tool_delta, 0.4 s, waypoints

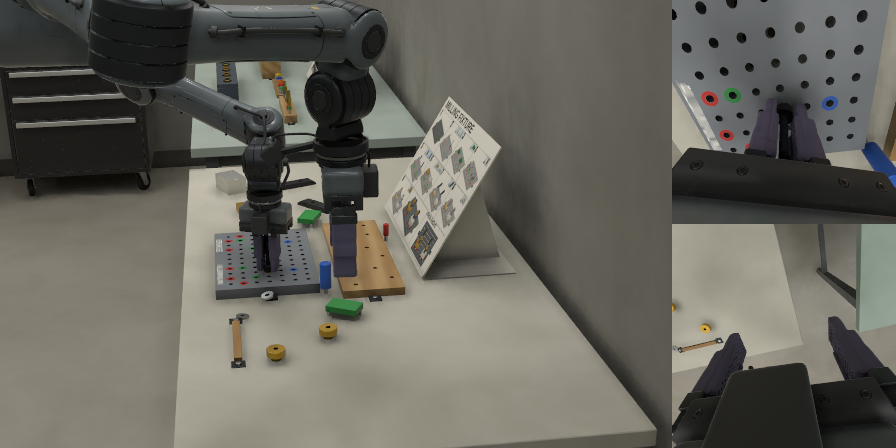R -1 486 1180, 0 100 0, 4 0 -100, 94. L -149 756 1780, 0 100 0, 98 0 -22, 18. Base. Camera 793, -1 35 93, 100 2 0

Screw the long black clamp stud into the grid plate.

R500501500 L500500500500500545483 B500500500
